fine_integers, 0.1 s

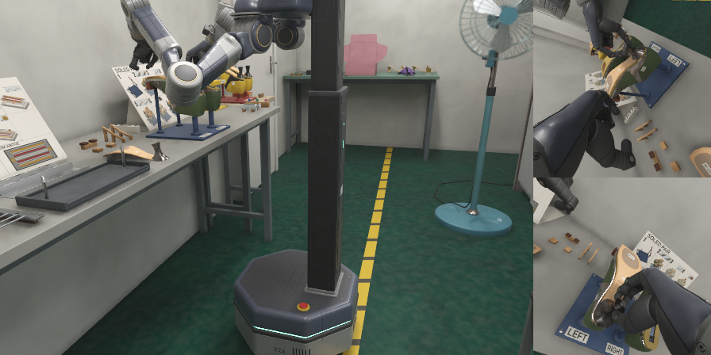R 379 39 1083, 11 2 -99, 99 -5 11, 15, tips 15 30 124, 24 60 125, 5 60 125, -10 43 56, -22 42 51. L 464 254 1122, 50 0 -87, 0 100 0, 30, tips 16 -16 107, 16 -78 108, 7 -44 74, -10 -40 66, -22 -39 59. Base. Camera -380 1421 1203, 31 -89 -32, -95 -32 -3
37876,3870,108345,22225,21241,1456,1538,1503,2964,12375,2421,6017,12493,528,5986,12526,-980,4285,5568,-2201,4218,5085,46388,25356,112190,-61,26163,-40,2977,1600,-1600,10699,1589,-7772,10775,662,-4380,7375,-977,-4035,6574,-2159,-3907,5925,0,0,0

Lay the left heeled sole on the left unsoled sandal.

37940,3840,108201,22216,21233,1475,1438,1452,2901,12380,2424,6069,12500,528,6035,12526,-988,4299,5534,-2167,4225,5099,46383,25331,112197,-56,26163,-24,2959,1594,-1593,10696,1576,-7785,10778,663,-4382,7386,-979,-4049,6579,-2145,-3911,5923,5,-1,0
